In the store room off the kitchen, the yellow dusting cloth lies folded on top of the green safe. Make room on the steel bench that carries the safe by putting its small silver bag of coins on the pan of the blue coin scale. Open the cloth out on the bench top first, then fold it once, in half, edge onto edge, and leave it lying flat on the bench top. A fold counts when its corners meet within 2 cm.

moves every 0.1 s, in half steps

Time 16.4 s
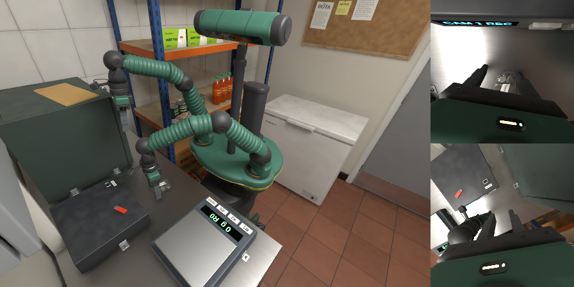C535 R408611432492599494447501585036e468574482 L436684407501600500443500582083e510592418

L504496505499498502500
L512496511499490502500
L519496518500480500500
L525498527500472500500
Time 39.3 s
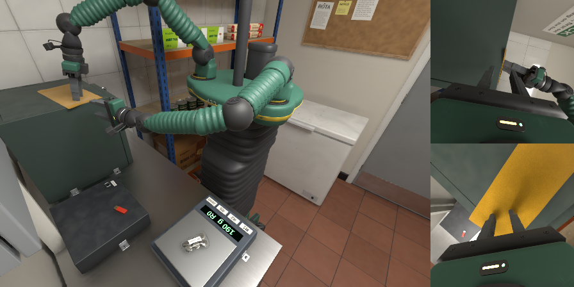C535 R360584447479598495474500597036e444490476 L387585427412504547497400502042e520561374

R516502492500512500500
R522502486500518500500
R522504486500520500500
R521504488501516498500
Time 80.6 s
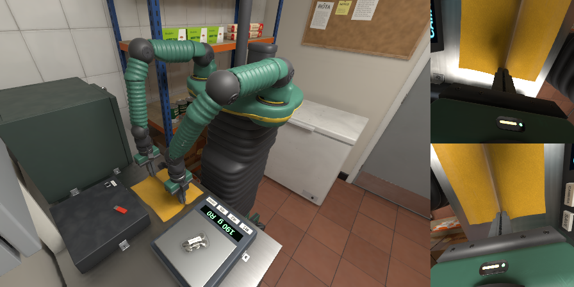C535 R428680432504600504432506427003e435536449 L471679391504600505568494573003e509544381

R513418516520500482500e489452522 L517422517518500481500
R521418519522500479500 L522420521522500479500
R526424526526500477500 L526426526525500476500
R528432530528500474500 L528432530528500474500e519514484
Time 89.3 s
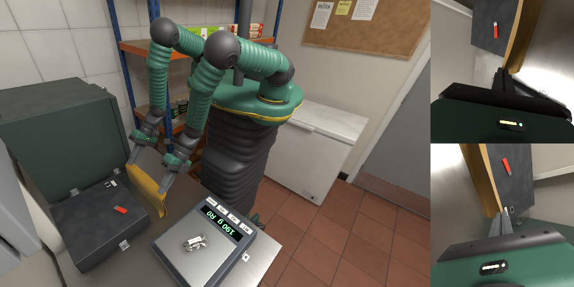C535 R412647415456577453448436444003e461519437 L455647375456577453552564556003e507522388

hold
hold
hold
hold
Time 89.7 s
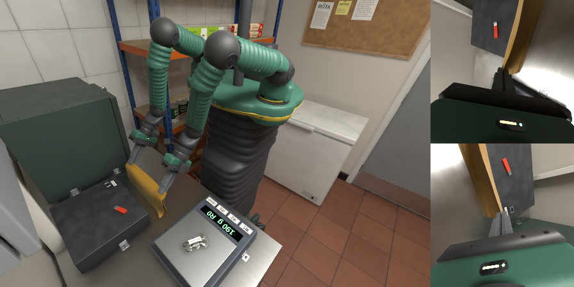C535 R412647415456577453448436444003e461519437 L455647375456577453552564556003e507522388

hold
hold
hold
hold
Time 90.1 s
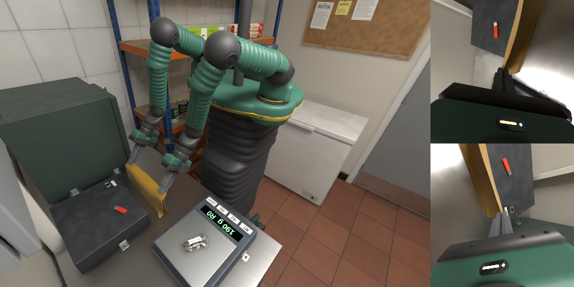C535 R412647415456577453448436444003e461519437 L455647375456577453552564556003e507522388

hold
R509506509 L507506507501500498500
R516516516502500497500 L514516515504500498500
R524532525506500495500 L524530525506500495500
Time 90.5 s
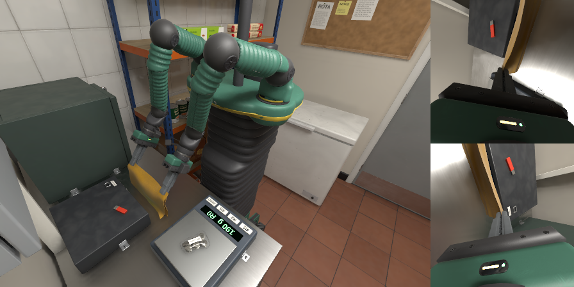C535 R414650417457578454447438443003e461521436 L457650377457578455553562557003e507524388

R531544532509500491500 L533542533509500491500
R538552539510500490500 L538552539510500490500
R539556542511500488500 L540556540513500489500
R540558543514500488500 L540556543513500489500
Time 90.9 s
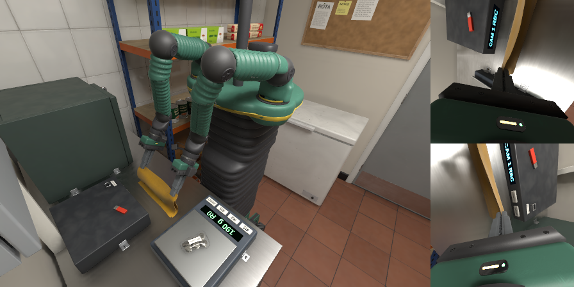C535 R422662425464585461442447438003e459528434 L465662385463585461557553562003e505531387

R540556543514500488500 L540554543514500488500
R542554542513500489500 L540554540514500488500
R538550539513500489500 L538552539511500488500
R533544536510500490500 L535544537510500490500
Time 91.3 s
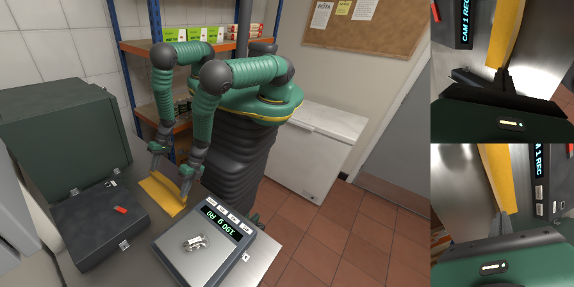C535 R430674433471590469438457434003e458537433 L473674394471591469562542566003e504539387

R528536530509500491500 L528536530507500493500
R521524519 L519524521506500495500
R514514512502500497500 L512514514
R507504507 L507504507
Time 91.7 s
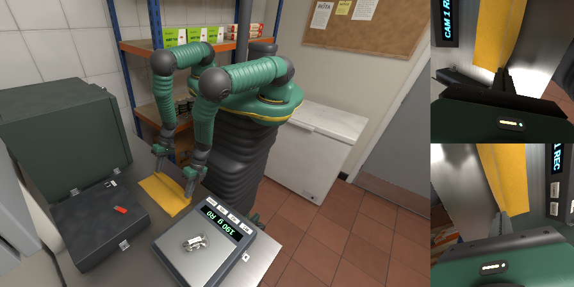C535 R434679437474592472437462433003e458542433 L476679397474593472563538568003e503544387

hold
hold
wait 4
L500498503
hold
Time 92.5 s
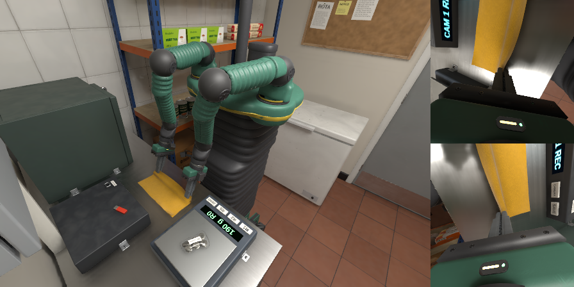C535 R434679437474592472437462433003e457542433 L476679398474592472563538568003e503545387

hold
hold
R503498502500500500511 L502498501500500500511
R505500503500500500520 L503498502500500500520
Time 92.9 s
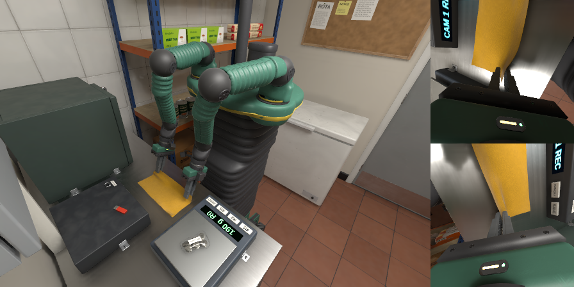C535 R434680437474592472437462433012e457542433 L476679398474593472563538568020e503545387

R507498505503500500500 L507498505503500500500
R507494507505500496510 L509494509505500496506
R512488514511500491500 L514486512510500490500
R517480517517500483512 L517480517517502483513
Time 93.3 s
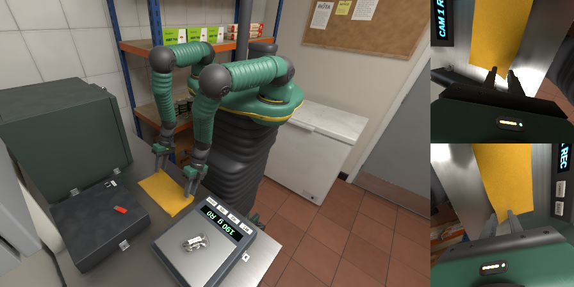C535 R436678439479595478435469430037e457540433 L478678400479595478565531570036e503542387

R515468513522500479500 L515470513522502479500
R507462510521500481500 L507462510522500479500
R503472507514498488500 L503470507514498488500e496460517
L499486504e515496482
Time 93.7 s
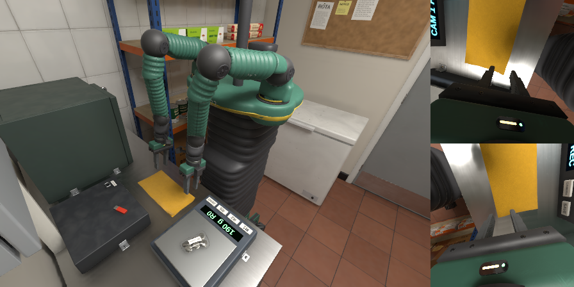C535 R437673441490599489433485427042e451528439 L479672402490599489567514572042e502531390

R503496500501500498500 Le527518462
R502490497504500498521 L503492495504500498521e529508466
R496470492511500491500 L500472490510500490500e516474492
R486452488516500484540 L490452483515500486540e514462498
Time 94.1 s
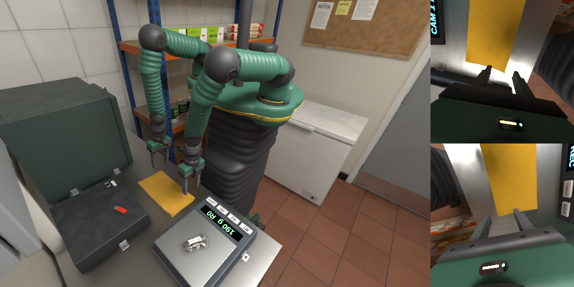C535 R437670440493600494432491427060e449524442 L480670400494600493568510573056e507530385

R465450480512500486540 L478450469513500489540e532472476
R446458476507500493500 L475458453510500493530e547494457
R446468476 L480470449
R458478480501500498500 L487480456
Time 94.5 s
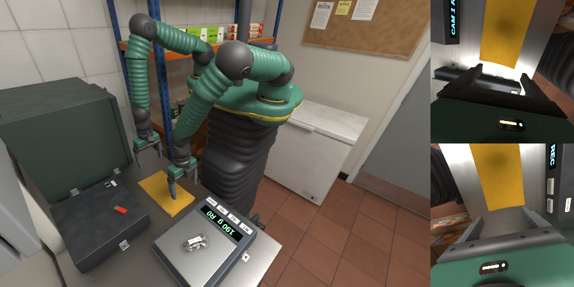C535 R426661435499600500432500426100e439518453 L474661390500600500568500573100e515527379

R476488488 L496488475
L500494493
hold
hold
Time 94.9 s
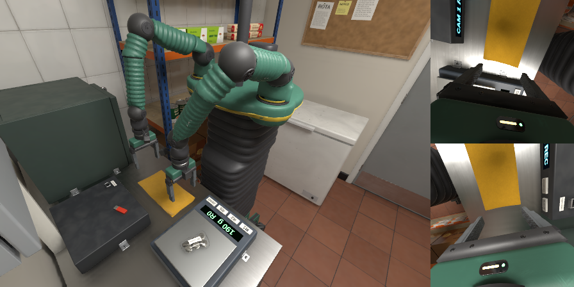C535 R424660434500600500432500426100e436518455 L473660388500600500568500573100e516527378

hold
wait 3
R502498501
hold
hold
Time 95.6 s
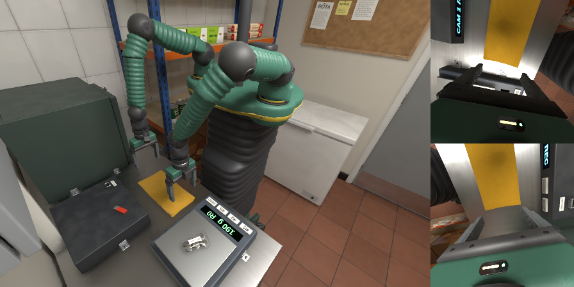C535 R424661434500600500432500426100e436518455 L473660388500600500568500573100e516527378

L499518502500500500486
L495542504500500500472
L491562509
L490570510500500500506
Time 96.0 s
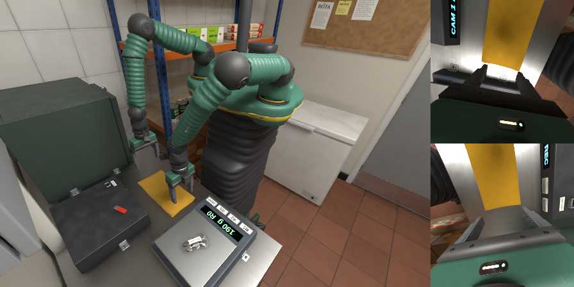C535 R424661434500600500432500426100e436518455 L472669389500600500568500573072e513534378

L491564509
L497552505499500502525
L499538502e493542503
L500526503
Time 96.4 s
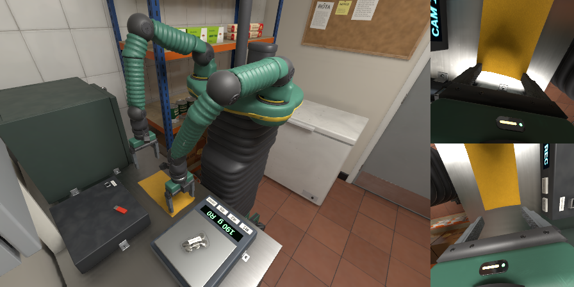C535 R424661434500600500432500426100e436518455 L470681390500600501568499573104e510546380

L502518501
L502516501
L502508501
hold
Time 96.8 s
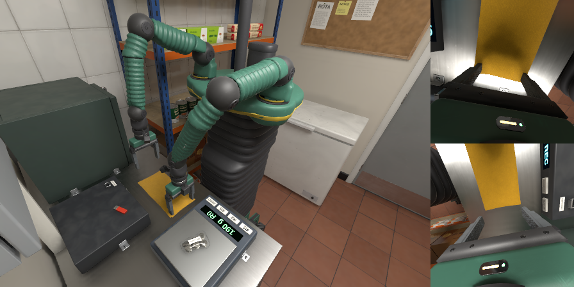C535 R424661434500600500432500426100e436518455 L470685390500600500568500573104e509548381

hold
R503498500
L503490502
L501476498
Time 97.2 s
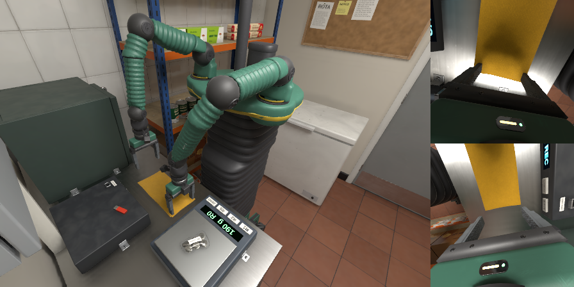C535 R424661434500600500432500426100e436518455 L470684390500600500568500573104e509548381

L494456484
L488440472
L486440468
L486452471
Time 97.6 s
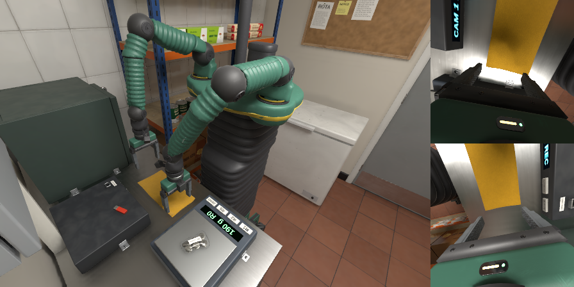C535 R424661434500600500432500426100e436518455 L467672384500600500568500573104e512541378

L491472481
hold
hold
hold
hold
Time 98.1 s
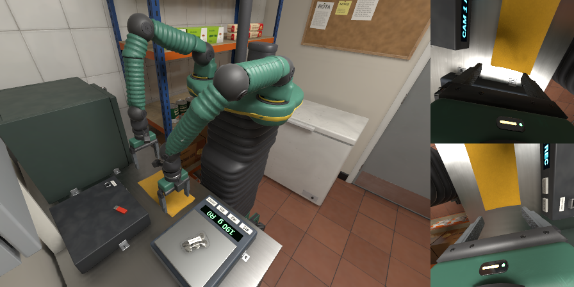C535 R424661434500600500432500426100e436518455 L466670382500600500568500573104e514539377

hold
R505492506 L508490506
R509486511 L515480513
R513478519 L525466523e512466496
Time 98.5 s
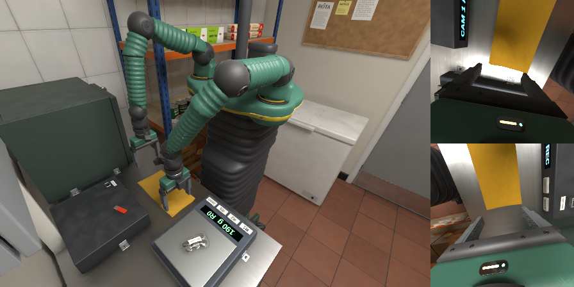C535 R425659435500600500432500426100e437516455 L468668384500600500568500573104e514537377

R519472525 L533456533e513456499
R522468531 L539450538e510444507
R522466531 L541446539
R522466531 L541446539
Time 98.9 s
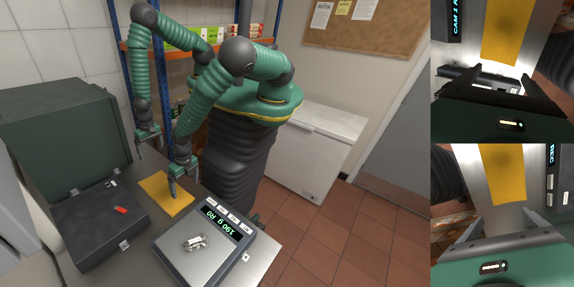C535 R429653441499600500432500427100e440509457 L476657392499600500568501573104e516524379

R522468531 L541448539
R522468531 L539450538
R519470528 L536454535
R515476520 L529464528
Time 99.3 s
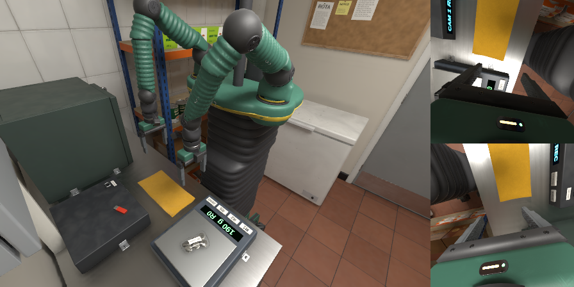C535 R433647447500600500432500426100e443502460 L484647399499600500568501573104e518511383

R511484515 L519476518
L510488510
hold
hold
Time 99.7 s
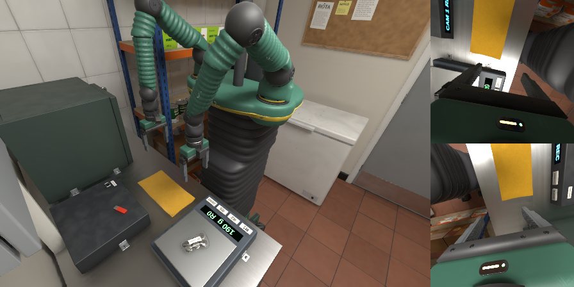C535 R434645448500600500432500426100e444500461 L485645401500600500568500573104e520508385

hold
hold
hold
hold
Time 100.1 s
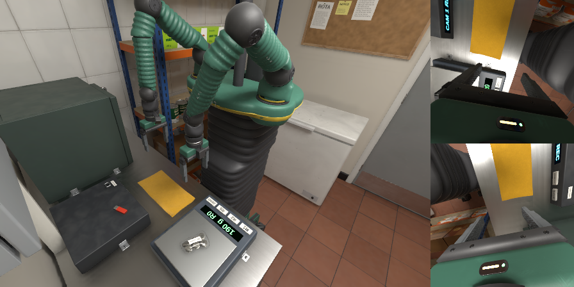C535 R434645448500600500432500426100e444500461 L485645401500600500568500573104e520508385

hold
hold
hold
hold
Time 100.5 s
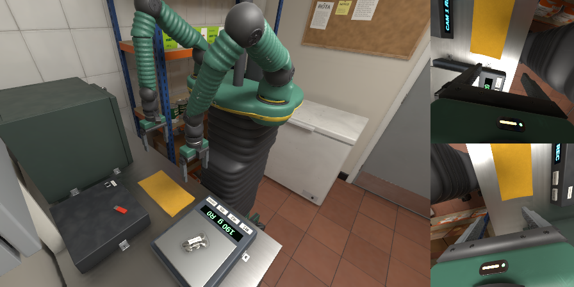C535 R434646448500600500432500426100e444500461 L485645401500600500568500573104e520508385

hold
hold
hold
hold
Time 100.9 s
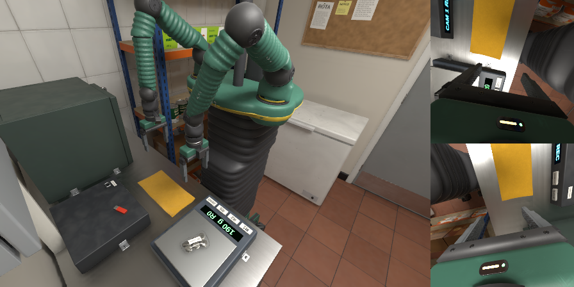C535 R434645448500600500432500426100e444500461 L485645401500600500568500573104e520508385

done
